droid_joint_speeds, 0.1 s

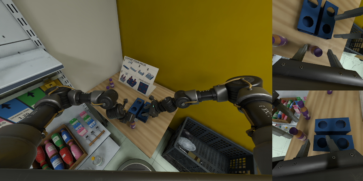R joints 81 32 -121 109 -14 -14 -102, 487 -57 122, 20 65 -74, 96 -29 1, 54. L joints 68 22 -91 120 -68 -39 -30, 427 38 125, 26 -36 -90, -46 -86 21, 68. Torso joints 885. Base. Head 1 47. Camera 130 1 731, 68 1 -73, 2 -100 0

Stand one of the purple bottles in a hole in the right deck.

[-0.37, 0.05, 0.04, 0.73, 0.54, -1.04, -0.16, 0.38, -0.59, 0.68, 0.27, 0.59, 0.27, -0.66, -0.38, 0.38, 0.005, 0.000, 0.000, 0.00, 0.00, 0.00]
